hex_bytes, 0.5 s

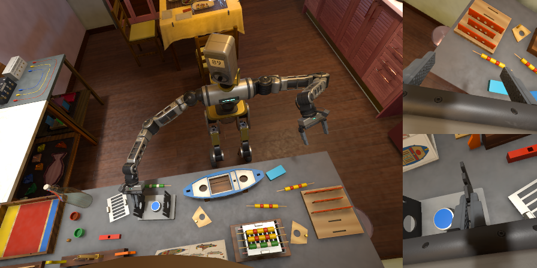R -527 1093 244, 0 69 -72, -100 -1 0, 5. L 435 941 504, 30 73 -61, -90 0 -44, 110. Base. Camera 1226, -13 85 52, 99 15 0

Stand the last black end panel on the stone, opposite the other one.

79380086A800800800C44800800800800800800000800800800
